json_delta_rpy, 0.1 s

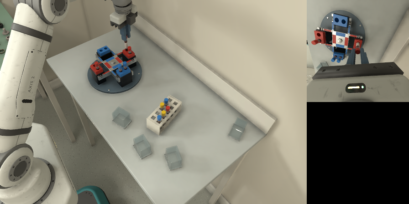R 596 362 162, 0 0 -100, 92 39 0, 14. Base. Camera 230 -432 818, 33 52 -79, 85 -53 1

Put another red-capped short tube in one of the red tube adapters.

{"arm": {"position": {"x": 0.0, "y": 0.1, "z": -9.8}, "grip": 0.08}}
